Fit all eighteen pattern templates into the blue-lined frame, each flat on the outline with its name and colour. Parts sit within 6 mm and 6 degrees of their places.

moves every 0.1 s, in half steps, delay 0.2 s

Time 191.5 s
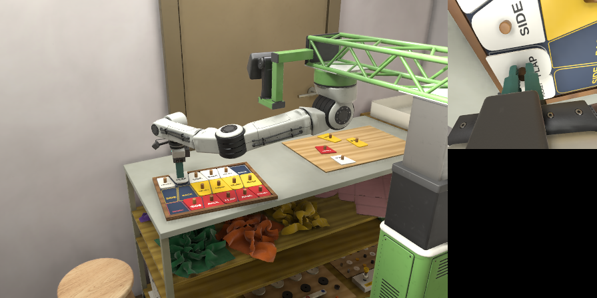C523 R453683611500600500518500402012e506619548

R502508500
hold
hold
R500502500500500500521
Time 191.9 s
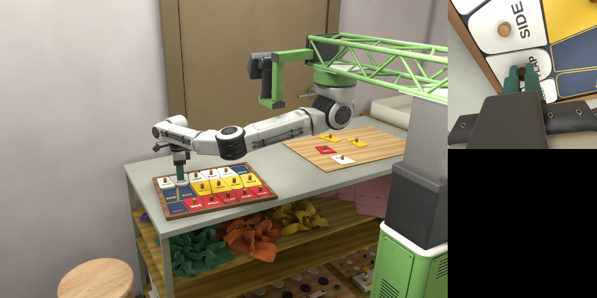C523 R453685611500600500518500402012e506621548

hold
hold
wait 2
R500498500
hold
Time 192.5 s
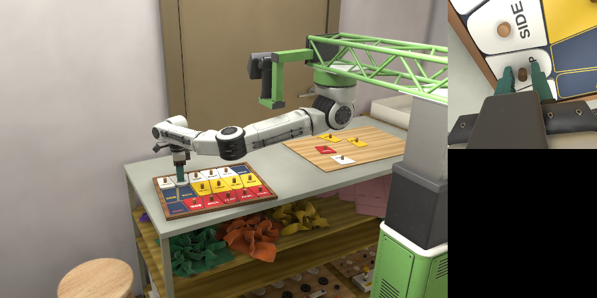C523 R453686611500600500518500402033e506621548

hold
R500488500
R502476500
R509462503
R522454509
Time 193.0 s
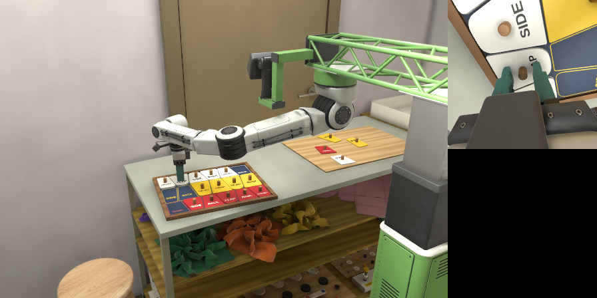C523 R453684612500600500518500402033e506621548

R547454519e500474486
R573462527e503482481
R590478533e505494481
R598492536e504506489
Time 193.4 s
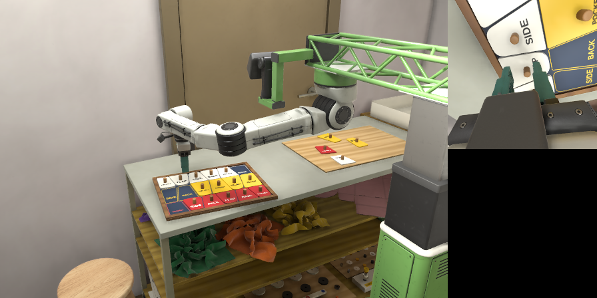C523 R460675614500600500518500402033e506616546

R604498535e503506493
R604500535
R604500535
R604500535
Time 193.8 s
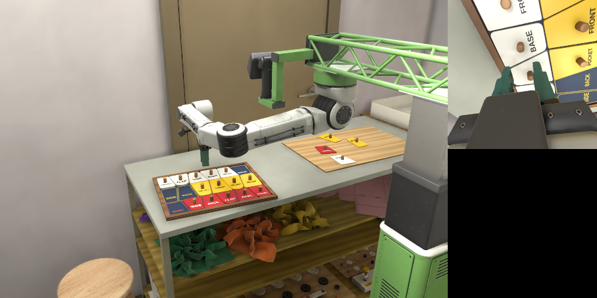C523 R481673622500600500518500402033e507616543

R604500533e495508519
R606500531e493506523
R605498529e493508531
R605500529e492512538
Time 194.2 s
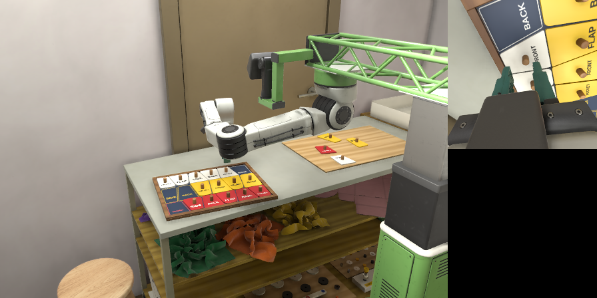C523 R504673629500600500518500402033e507619546

R605500529e491514548
R605500527e490512556
R605500527
R607500524
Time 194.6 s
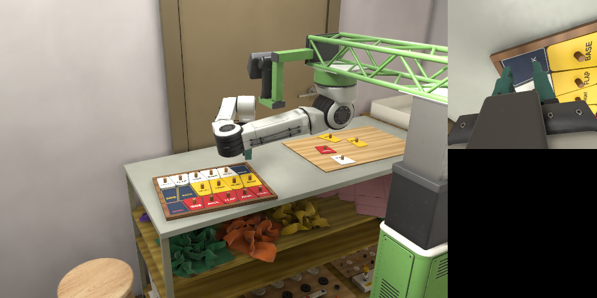C523 R526673635500600500518500402033e505621554

R607498522
R607498522
R609500522e503504601
R608500520e504478609
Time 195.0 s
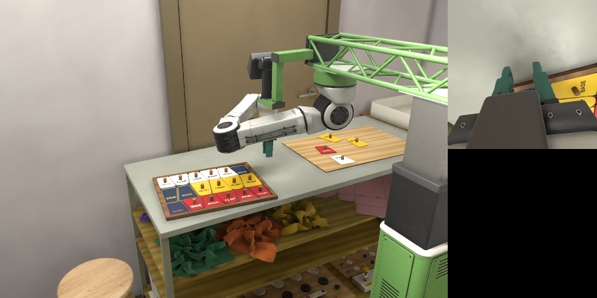C523 R549673640500600500518500402033e503624569

R606500518e513476615
R608500518
R608500516
R607498514
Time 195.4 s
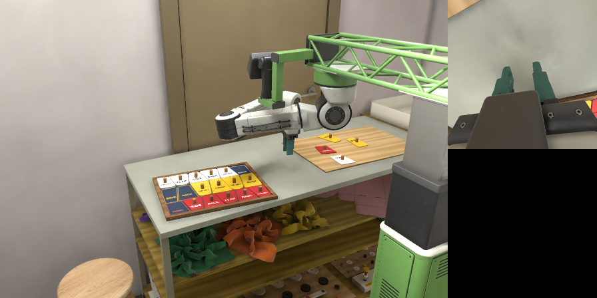C523 R572673644500600500518500402033e505621593

R607498514
R609500514
R609502512e578488614
R609502512e585466610
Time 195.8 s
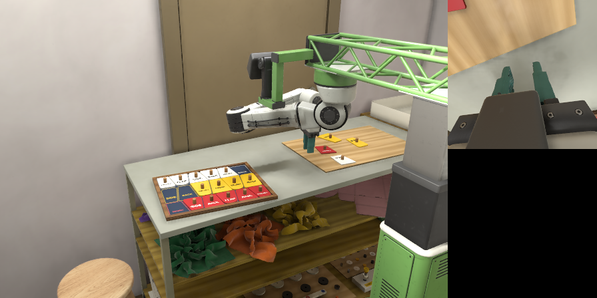C523 R596673647500600500518500402033e516625619

R607506510e592482597
R602512509e593506579
R590516507
R574518505
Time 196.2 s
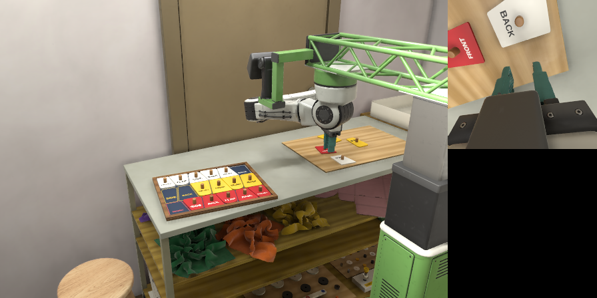C523 R619675649500600500518500402033e534622642

R547516503
R522510501
R506504499
hold
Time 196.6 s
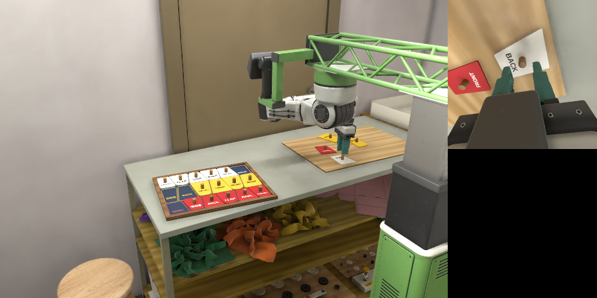C523 R632678650500600500518500402033e550625652

hold
hold
R500508500
R500518502
R500528500
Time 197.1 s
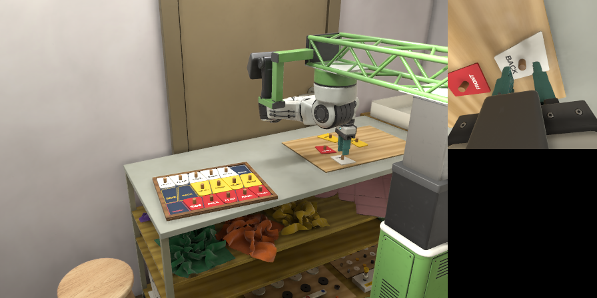C523 R633678650500600500518500402033e550625652

R500530500
R500524500
R500514500
R500506500
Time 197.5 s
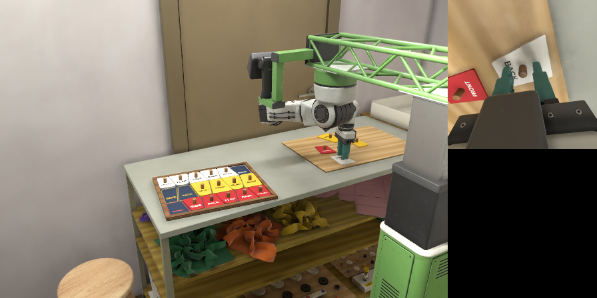C523 R633684651500600500518500402033e550628651

hold
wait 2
R502500500500500500467
hold
hold
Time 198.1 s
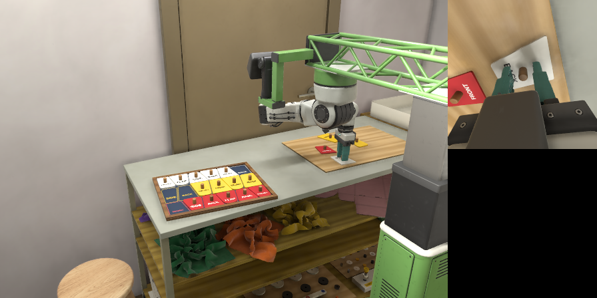C523 R633686651500600500518500402033e550630651

hold
hold
hold
hold
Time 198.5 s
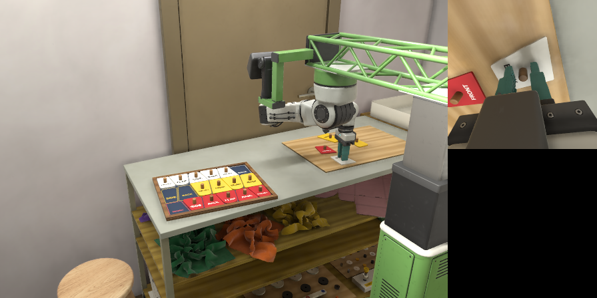C523 R633686651500600500518500402022e550630651

hold
hold
hold
R500488498
R498476498
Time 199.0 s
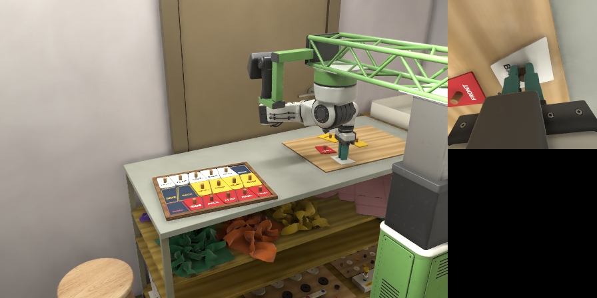C523 R633686651500600500518500402012e550630651

R494462499500496500500
R484454498500488500500e486470500
R463454497500472502500
R445462494500456500500
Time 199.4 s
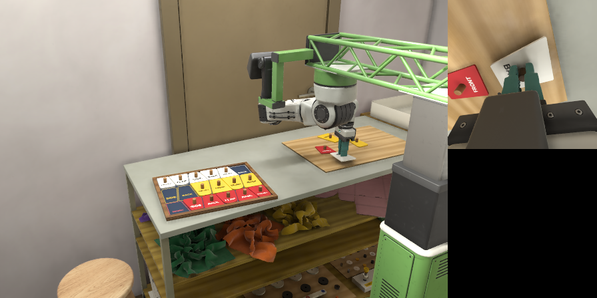C523 R632680650500600500520500402012e550628651

R430476494500446500500
R422490494498442500500
R422498492498440500500e428502436
R422500492500438500500e428474436
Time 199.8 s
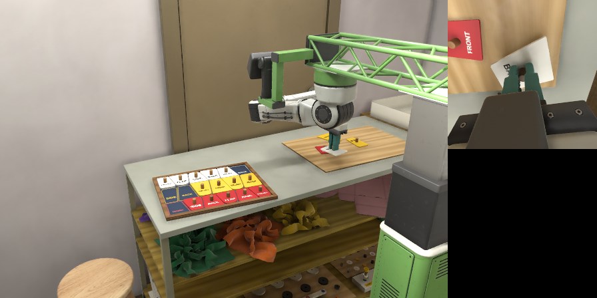C523 R619673649500600500551500414012e539624646

R422500490500438502500e429468434
R420500490500438500500e436486423
R422500490500440500500
R422500490500440500500
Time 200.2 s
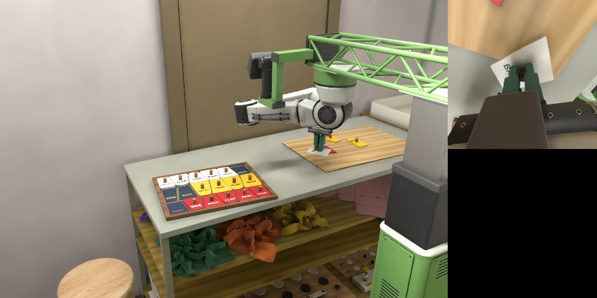C523 R602673647500600500584500446012e524621631

R424498489500440500500
R422498490500438500500
R421500488498438500500
R421500488498440500500
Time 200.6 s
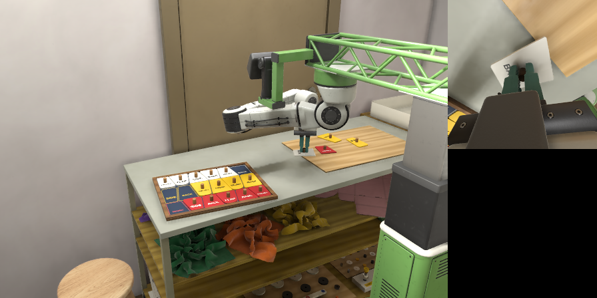C523 R585673645501600501599500488012e512622612

R423498487500440502500e475498413
R423498487500438502500e481498416
R423500485500438500500e487500415
R423500485500440500500
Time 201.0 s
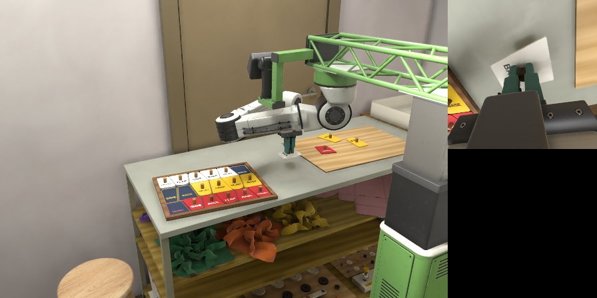C523 R568673643500600500594500534012e505623593

R423500485500440500500
R423500485500440500500
R421500486500438500500
R421498484500438502500e505500439
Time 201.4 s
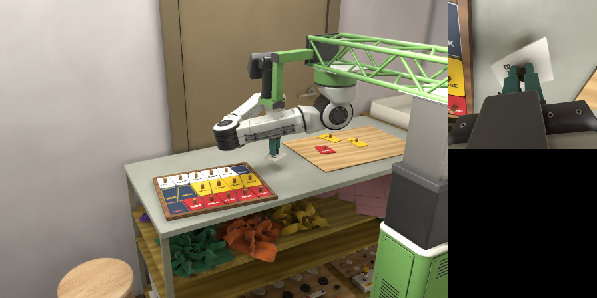C523 R552673640501600500569500572012e503624575

R423500483500440502500e506496445
R425502483500440500500e506498446
R425510483500440500500
R425518483500442500500
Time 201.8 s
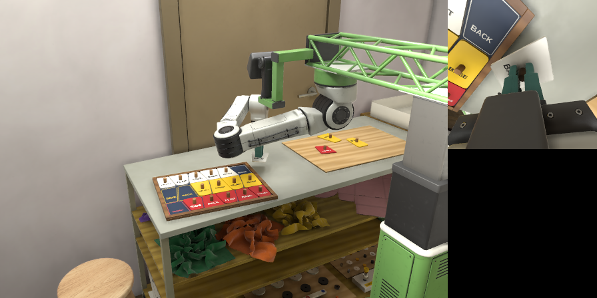C523 R535673636500600500530500595012e504625561

R435522486500450500500
R450522487500460500500
R468518491498474502500
R485514496500486502500
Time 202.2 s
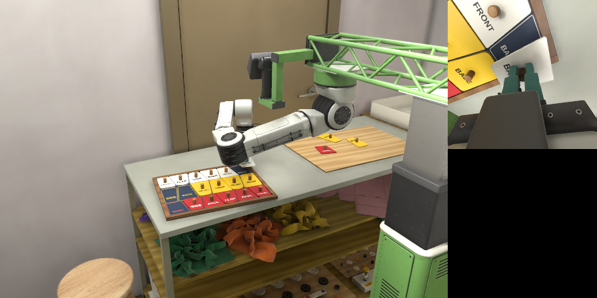C523 R521677633501600500494500600012e507627552

R496508499
hold
hold
hold
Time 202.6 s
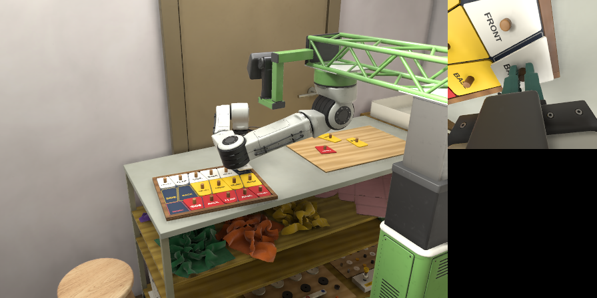C523 R517680632500600501481499598012e508630550

R500510500
R500522498
R500524498
R498518498
R500512500
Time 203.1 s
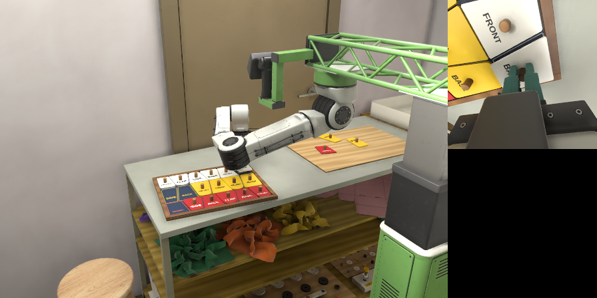C523 R517682632500600501481499598012e508631550

R500508500
hold
hold
R500502500500500500521
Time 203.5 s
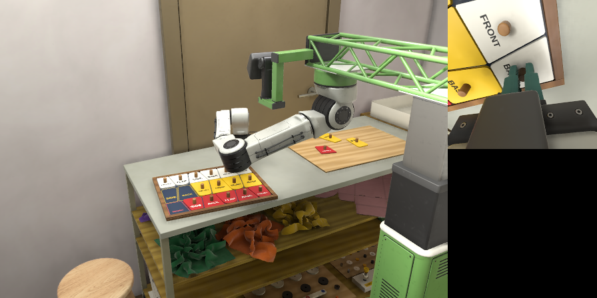C523 R517685632500600500481500598012e509633549

hold
hold
hold
hold
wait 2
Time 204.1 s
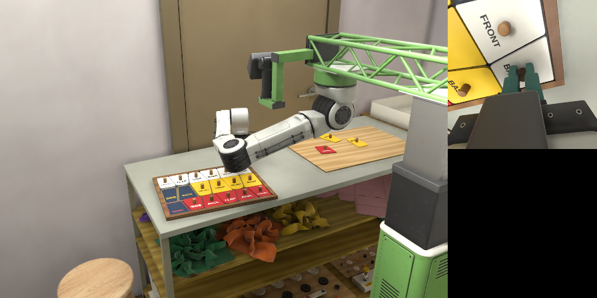C523 R517686632500600500481500598017e509633550

hold
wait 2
R500488500
R502476502e494484501
R509462505e489472508
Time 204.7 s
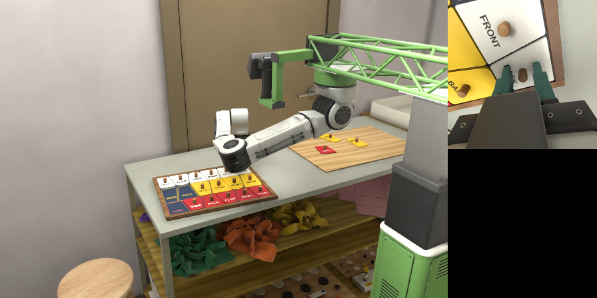C523 R517686632500600500481500598033e509633550

R520454509500504500500e488474516
R545454519500508500500e487482532
R572462534500512500500e480468554
R587478541500516500500e478460570
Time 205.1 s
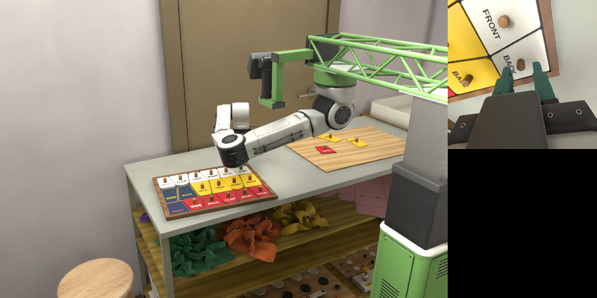C523 R519678633500600500482500598033e507628551

R596490544500516500500e484476583
R600498546500516498500e494500594
R600500546500518498500e501508601
R598500546500518500500e506508604
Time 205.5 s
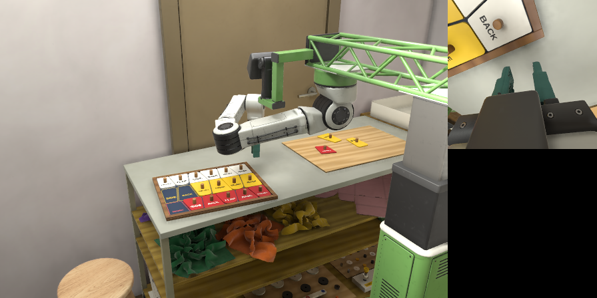C523 R536673641499600500493500600033e503622565

R598500548500518500500e513506609
R600500548500518500500e519504612
R600500546500516500500
R598500546502516500500
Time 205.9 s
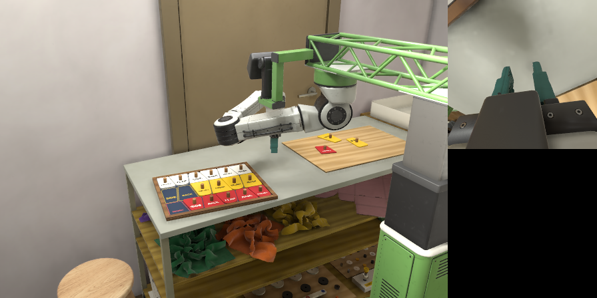C523 R557673651500600500506500600033e505623588

R598498548502518498500
R598498548500518498500e553498607
R598500546500516500500e560496604
R598500546500516500500e565496597
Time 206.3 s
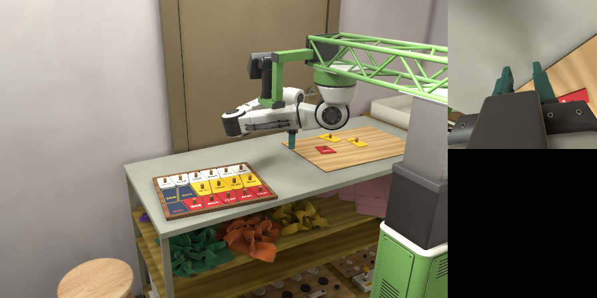C523 R579673661500600500518500598033e513625613

R598502546502518500500e572500590
R598508546502518500500e577502583
R596514544500516500500e578502575
R583516538500514500500e568502559
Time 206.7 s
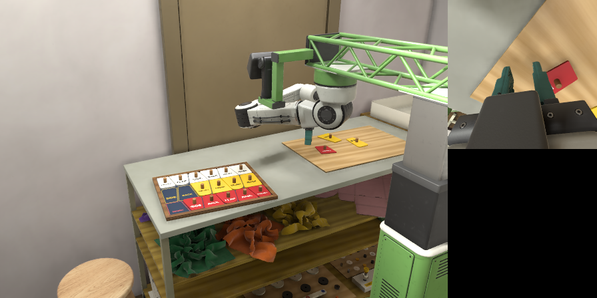C523 R600673671500600500531500595033e527624634

R565516531502512500500e553504541
R541514520502508498500e532506522
R520510511
R507504503
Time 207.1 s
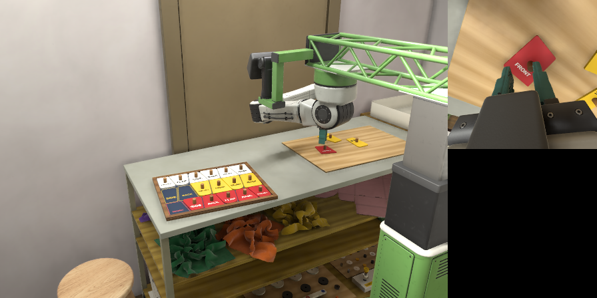C523 R618677679499600500541500591033e542625647

hold
hold
hold
R500510500
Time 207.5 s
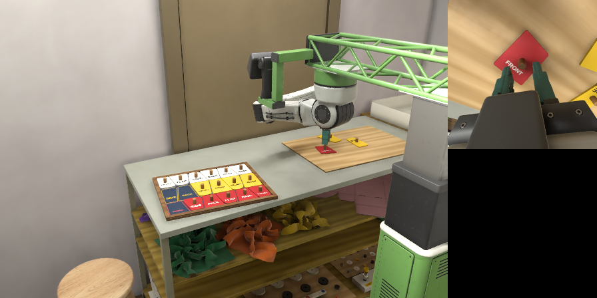C523 R620678680500600500542500591033e544625649

R498520502
R498528500
R500530500
R500524500
